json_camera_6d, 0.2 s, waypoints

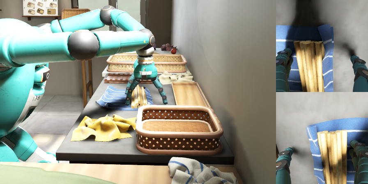R 31 34 1232, 2 96 27, -100 1 5, 126, tips 0 -75 145, 12 72 147, -12 72 148. L 27 -6 1390, 0 96 27, 100 1 -5, 126, tips 0 75 145, 12 -76 146, -12 -75 147. Base. Camera 391, 0 -96 -27
{"right": {"position": [0.031, 0.034, 1.232], "rotation": [-0.045, 0.270, -0.962, -0.999, 0.010, 0.050], "gripper": 0.126, "thumb": [0.000, -0.075, 0.145], "index": [0.012, 0.072, 0.147], "middle": [-0.012, 0.072, 0.148]}, "left": {"position": [0.027, -0.006, 1.390], "rotation": [0.055, -0.272, 0.961, 0.998, 0.012, -0.054], "gripper": 0.126, "thumb": [0.000, 0.075, 0.145], "index": [0.012, -0.076, 0.146], "middle": [-0.012, -0.075, 0.147]}, "base": [0.000, 0.000, 0.000]}

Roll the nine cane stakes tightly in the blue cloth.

{"right": {"position": [0.030, 0.019, 1.244], "rotation": [-0.045, 0.271, -0.961, -0.997, 0.043, 0.059], "gripper": 0.126, "thumb": [0.000, -0.075, 0.145], "index": [0.012, 0.074, 0.147], "middle": [-0.012, 0.073, 0.147]}, "left": {"position": [0.028, -0.003, 1.391], "rotation": [0.053, -0.274, 0.960, 0.998, -0.003, -0.056], "gripper": 0.126, "thumb": [0.000, 0.075, 0.145], "index": [0.012, -0.072, 0.148], "middle": [-0.012, -0.072, 0.148]}, "base": [0.000, 0.000, 0.000]}
